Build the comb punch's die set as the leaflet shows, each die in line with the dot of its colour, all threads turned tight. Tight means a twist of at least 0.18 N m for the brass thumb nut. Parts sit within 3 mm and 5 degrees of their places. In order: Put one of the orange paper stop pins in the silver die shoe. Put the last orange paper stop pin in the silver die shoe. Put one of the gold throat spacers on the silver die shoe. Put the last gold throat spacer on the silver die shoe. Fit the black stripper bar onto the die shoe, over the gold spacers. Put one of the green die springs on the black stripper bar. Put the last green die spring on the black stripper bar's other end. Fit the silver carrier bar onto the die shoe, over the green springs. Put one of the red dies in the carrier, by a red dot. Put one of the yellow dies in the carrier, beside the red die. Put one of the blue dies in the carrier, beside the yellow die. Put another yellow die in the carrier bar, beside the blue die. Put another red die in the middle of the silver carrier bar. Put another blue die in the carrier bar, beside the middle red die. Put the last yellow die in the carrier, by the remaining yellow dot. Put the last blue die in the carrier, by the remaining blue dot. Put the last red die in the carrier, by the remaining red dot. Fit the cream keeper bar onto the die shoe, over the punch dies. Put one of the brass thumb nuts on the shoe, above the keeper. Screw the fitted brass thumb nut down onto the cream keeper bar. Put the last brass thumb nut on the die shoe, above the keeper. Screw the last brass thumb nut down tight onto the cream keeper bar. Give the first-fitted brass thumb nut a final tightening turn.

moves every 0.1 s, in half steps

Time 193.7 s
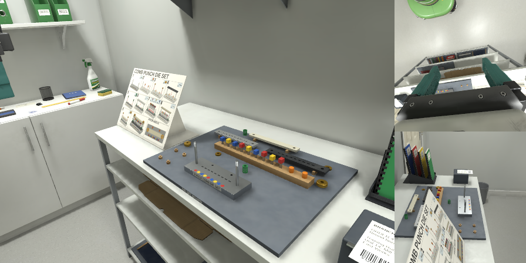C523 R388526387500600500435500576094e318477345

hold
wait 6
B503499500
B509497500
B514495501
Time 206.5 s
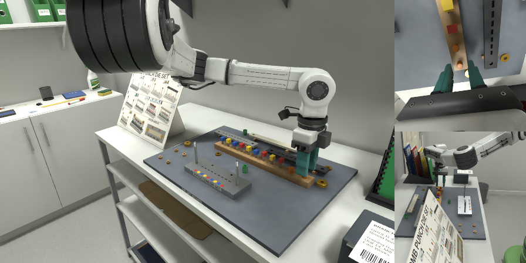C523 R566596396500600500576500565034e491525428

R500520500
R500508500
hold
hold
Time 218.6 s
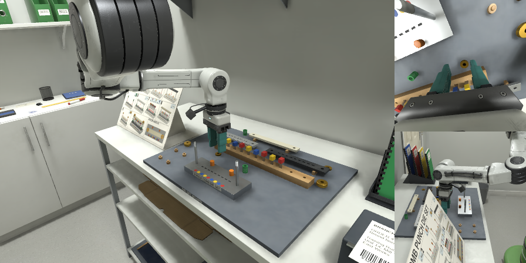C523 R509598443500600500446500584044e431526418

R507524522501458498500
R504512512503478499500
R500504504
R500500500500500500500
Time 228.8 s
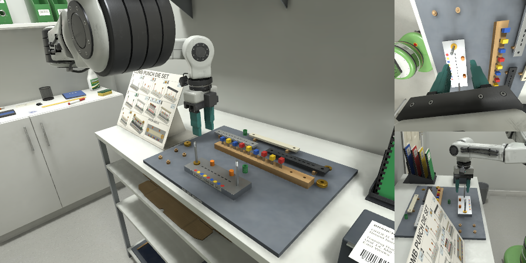C523 R501571422500600500568499573044e417505414

R596472489500466500500e591544555
R600486488500464500500
R600498488500464500500
R600502490500464500500
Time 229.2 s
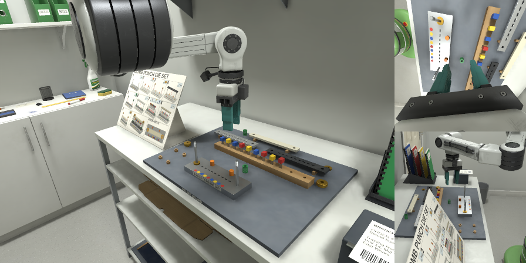C523 R522569420500600500546500589044e437512425

R602508489500464500500
R602512489500466500500
R600516488501466498500
R600520488501464498500e598514513
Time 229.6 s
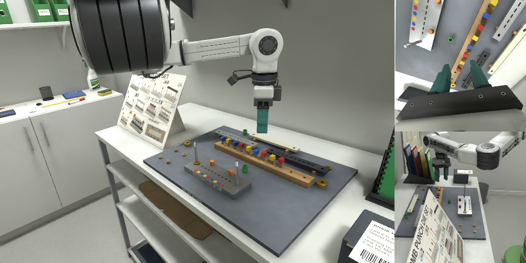C523 R544572417500600500521500598044e460516431

R600524488501464498500e600510507
R598526489500466500500e601516499
R596530489500466500500e597522491
R598532489501466498500e590522486
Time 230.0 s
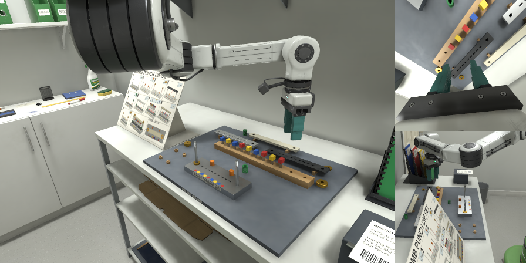C523 R565578415499600500495500600044e482519431

R596536489501466498500e590518482
R593540490501468498500
R588546492501470498500e582532468
R580552491501472498500e573538463
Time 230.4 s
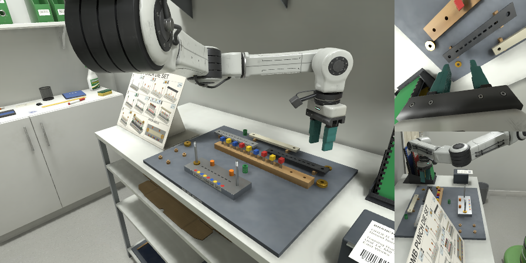C523 R585587413499600499471500596044e502524426

R555558495501480498500
R529560498503490499500
R510552502503496499500
R504540501
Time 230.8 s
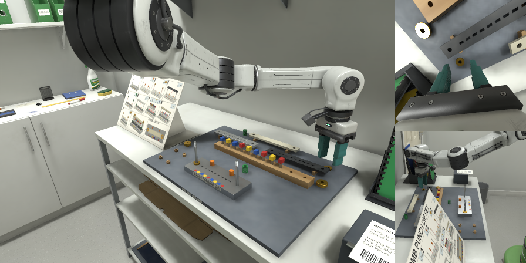C523 R591599412499600500464500593044e509531420

R500524500
hold
hold
hold
hold
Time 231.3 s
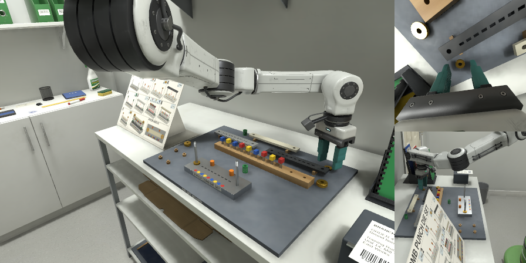C523 R591601412500600500464500593044e509532420

R498504499
R498512499
R498518499
R498516499500500500460
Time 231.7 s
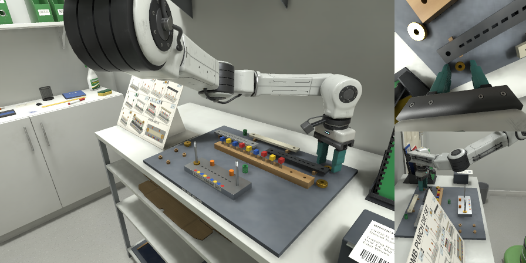C523 R591604412500600500464500593044e509534419

R500512500500500500460
R500506500500500500460
hold
R500500500500500500466
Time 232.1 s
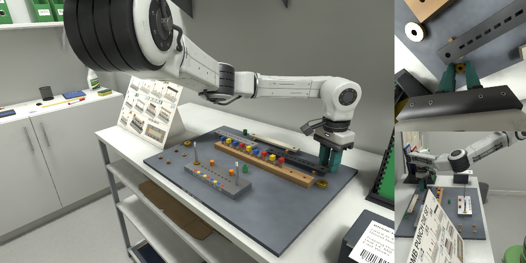C523 R591605412500600500464500593021e509534419

hold
hold
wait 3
R500476500
R500450500e497472514
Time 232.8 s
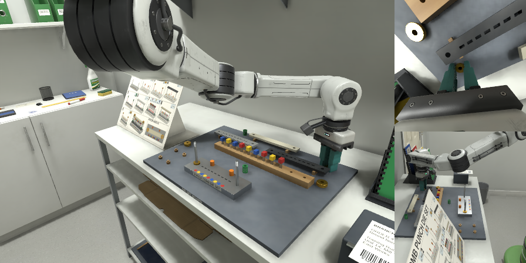C523 R591604412500600500465500593020e509534419

R500424500e497458520
R496410499e495456519
R482408496500506500500e483460522
R464420489500516500500e468466524
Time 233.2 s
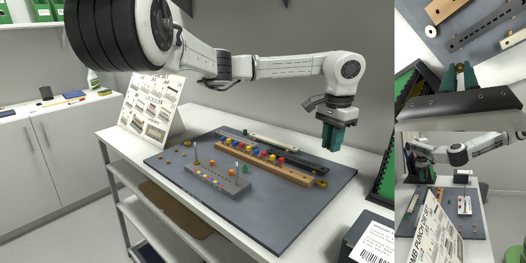C523 R589586412500600501466500594020e507525423

R440440482499526502500e450474526
R423454478499532502500
R414470474497534501500
R413480474499536502500
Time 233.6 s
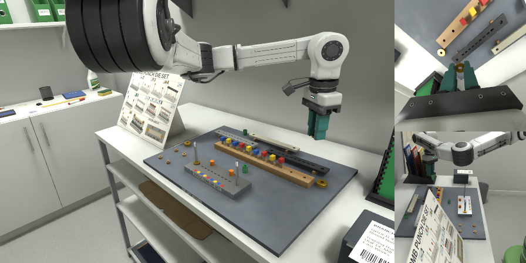C523 R574575407501600500487500599020e494521429

R413488474499536502500
R413492474499536502500e426498511
R413496474499536502500e429494508
R413498474499538502500e426496505
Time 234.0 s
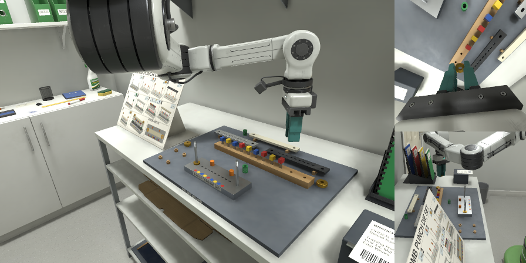C523 R556573402500600501514499599020e479521431

R413502474499538502500e425498500
R413504474498536499500e423498495
R416508473498536499500
R415512475499536502500
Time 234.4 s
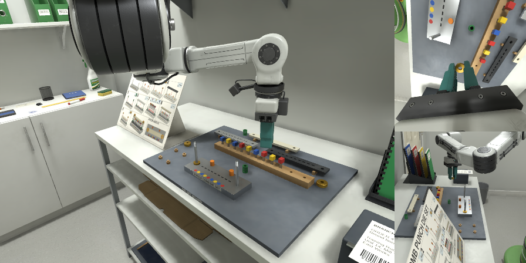C523 R537574396501600500541499591020e462520430

R417516476499534502500
R421518477499532502500
R441522480500524500500
R464522489500516500500
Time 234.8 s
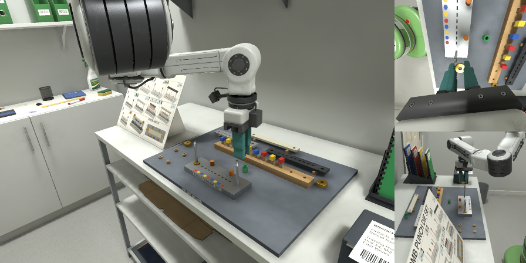C523 R521578392500600500560499580020e446521426

R482514496
hold
hold
hold
hold
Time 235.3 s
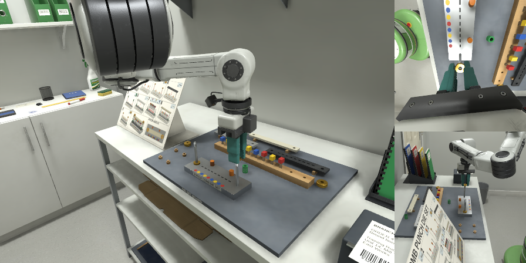C523 R519580391500600500563500578020e444521426

R500500500501500503500
R500500500505500508500
R500502500510500512500
R500506500509500510500
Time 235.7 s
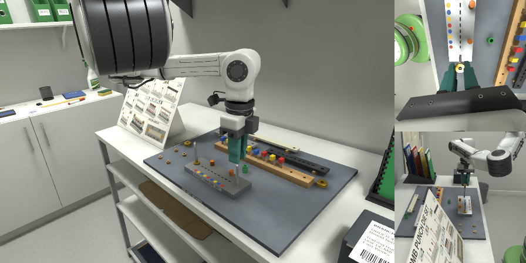C523 R519580391495600504563500578020e449521427

R500506500
R500506500
R500508500
R501510498
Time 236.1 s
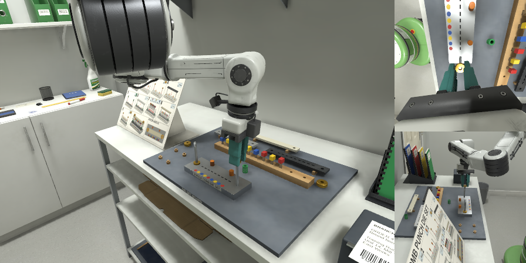C523 R519582391493600506563500578020e451521428

R501510498
R501508498
R501508498
R500510500
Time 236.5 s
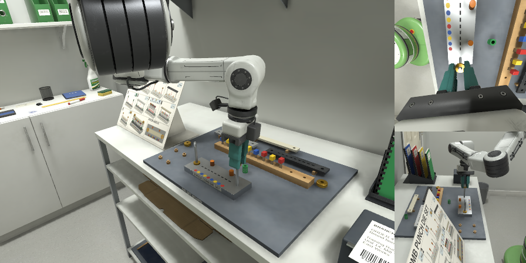C523 R519584391493600506563500578020e451522428

R500508500
R500504500
hold
hold
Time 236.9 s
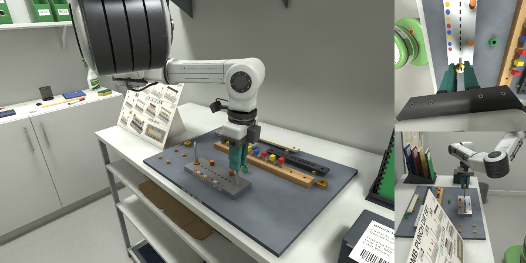C523 R519585391493600506563500578020e451523427

R500510500495500492500
R500522500488500485500
R500528500
R500532500497500497500
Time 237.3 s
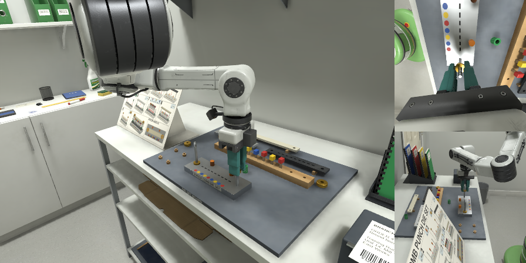C523 R519590391500600500563500578020e444526424

R500534500
R500534500
R500534500
R498532499
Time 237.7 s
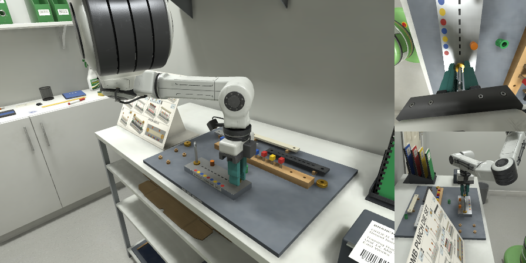C523 R519598391500600500563500578020e443530422

R498522499
R500512500500500500514
R500506500
hold
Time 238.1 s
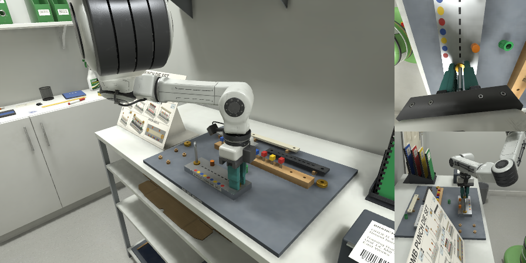C523 R519600391500600500563500578020e443531422

hold
hold
hold
hold
hold
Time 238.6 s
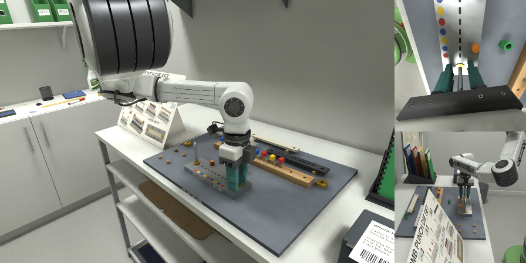C523 R519600391500600500563500578033e443531422

R500476500500500500517
R500448500
R500420500
R502404501
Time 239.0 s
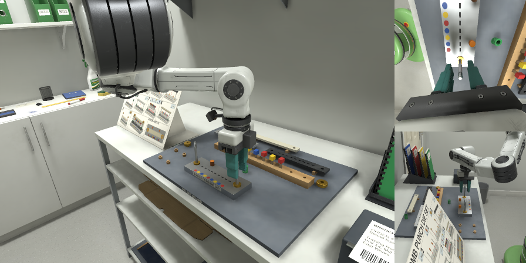C523 R519587391500600500563500578038e443527424

R512400507500502500500e521442525
R528410517500504500500
R551436534500506500500
R572466548500508500500
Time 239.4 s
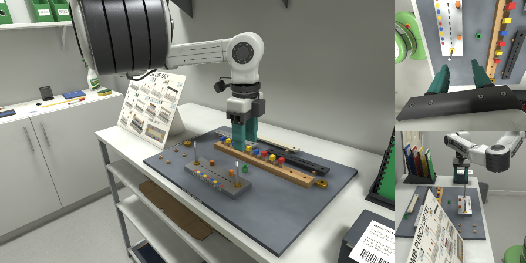C523 R527571397500600500565500576050e449516429

R585496557500508500500
R587516558500508500500
R585530557500508500500e569506509
R584540556500508500500e568508506
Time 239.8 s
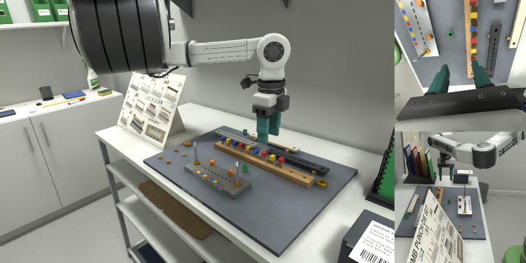C523 R545575409499600500570501572050e464515432

R582548556501508498500e566516501
R579552553501508498500e565522496
R574558549501508498500e562524493
R567562544503508499500
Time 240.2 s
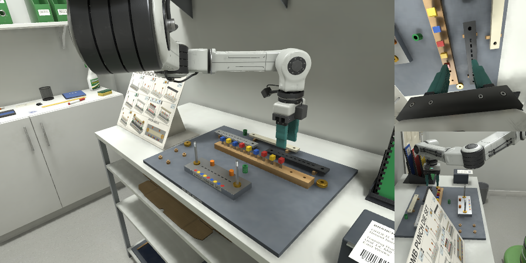C523 R562587420499600499574501567050e479519431

R548554533
R528540521
R511522510501502498500
hold
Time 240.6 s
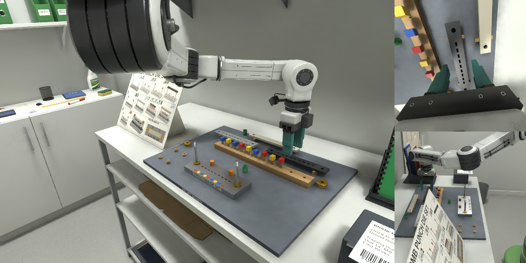C523 R567594424500600500575500566050e486523430

hold
hold
R508514490
R513528483
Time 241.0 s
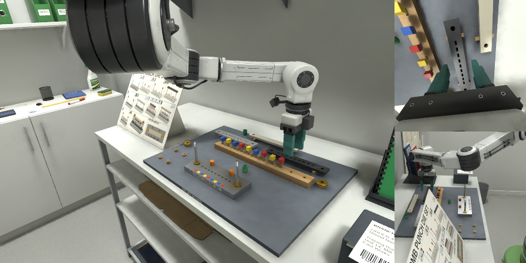C523 R568596422500600500576500565050e486524429

R509538486
R501538496500500500460
R501526498500500500460
R500510500500500500460
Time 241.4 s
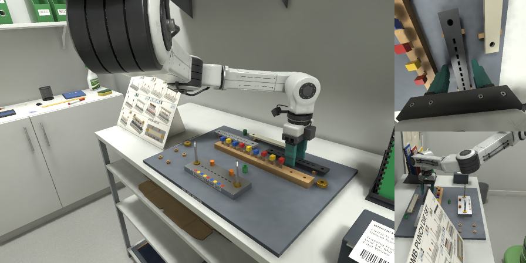C523 R569602421500600500576500566050e488529428

R500502500
hold
R500498500500500500460
R500498500500500500467
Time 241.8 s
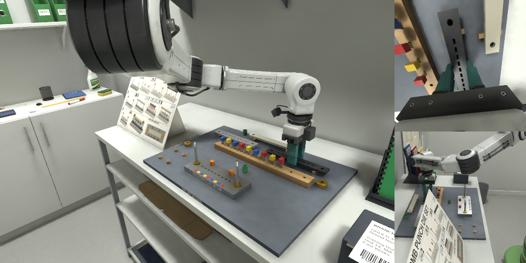C523 R569603421500600500576500566030e488529427

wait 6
R500496500
hold
hold
R496474499e495482507
R489452496e487470512
R464436493e465468515
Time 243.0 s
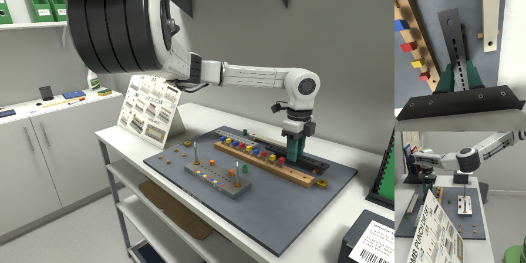C523 R568598421500600500576500566030e487525429

R441430487500500500500e441464516
R423434484
R413446481
R406456478
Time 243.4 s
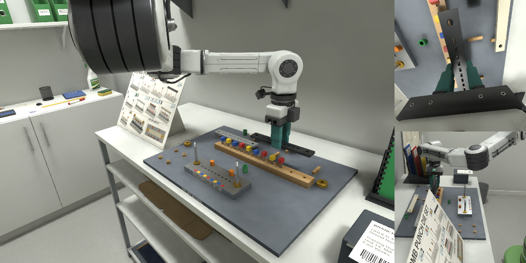C523 R553585418501600500576499566030e471519431

R403464479
R399470478
R400476476e404482484
R398480477e400480476
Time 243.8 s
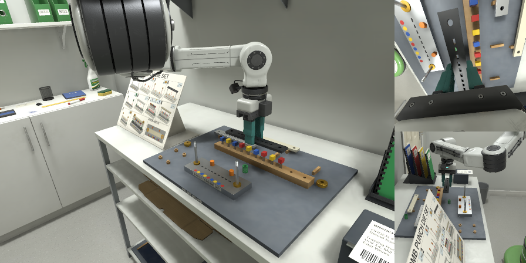C523 R532578413501600500576499566030e451516429

R398486477e399484467
R401492478e398488460
R408500479
R432508483
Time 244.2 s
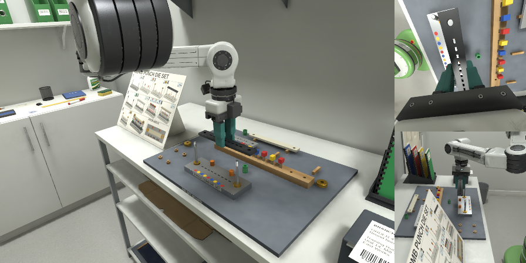C523 R511577409500600500576499565030e429514421

R457514489
R481510495
hold
hold
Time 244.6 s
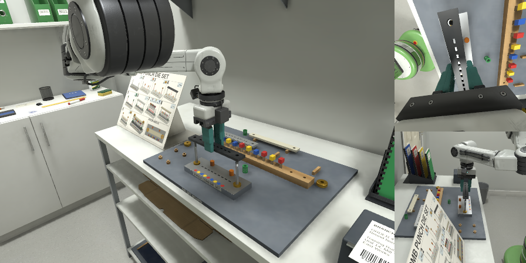C523 R505579407500600500576500565030e423514417

R500498500
hold
hold
R500498500
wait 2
R500500500500500504500
R498502499500500513500
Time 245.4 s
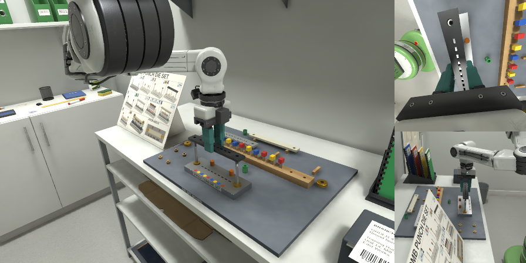C523 R505579407498600500575502566030e424514418

R500502500500500513500
R500502500
R500504500
R500506500
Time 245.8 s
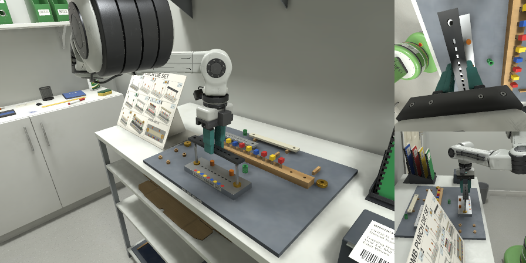C523 R505581407493600500575505566030e428514420

R500506500
R500506500
R501504498
R501504498
